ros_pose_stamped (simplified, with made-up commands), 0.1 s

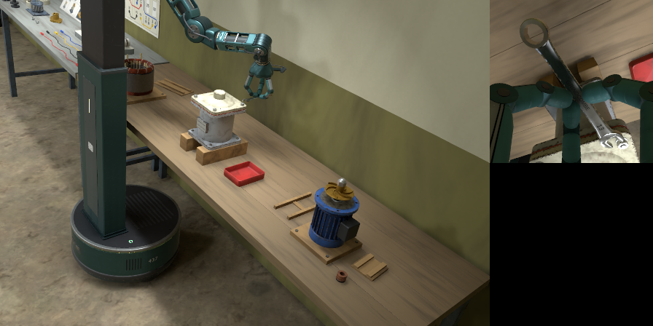R 362 -407 227, -2 -4 -100, -81 -59 4, 8, tips 0 -8 137, 18 10 137, -7 4 137. Base. Camera -893 -1738 986, 59 63 -51, 78 -62 13
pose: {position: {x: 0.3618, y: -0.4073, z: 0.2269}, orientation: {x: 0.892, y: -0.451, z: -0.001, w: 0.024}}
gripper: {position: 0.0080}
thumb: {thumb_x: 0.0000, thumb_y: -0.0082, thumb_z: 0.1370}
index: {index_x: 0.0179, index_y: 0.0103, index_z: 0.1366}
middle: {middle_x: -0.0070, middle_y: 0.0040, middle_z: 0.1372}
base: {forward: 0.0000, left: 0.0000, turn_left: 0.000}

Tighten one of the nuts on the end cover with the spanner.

pose: {position: {x: 0.3612, y: -0.4075, z: 0.2266}, orientation: {x: 0.892, y: -0.452, z: -0.001, w: 0.024}}
gripper: {position: 0.0000}
thumb: {thumb_x: 0.0000, thumb_y: -0.0041, thumb_z: 0.1344}
index: {index_x: 0.0129, index_y: 0.0079, index_z: 0.1342}
middle: {middle_x: -0.0010, middle_y: 0.0011, middle_z: 0.1328}
base: {forward: -0.0001, left: 0.0000, turn_left: 0.000}
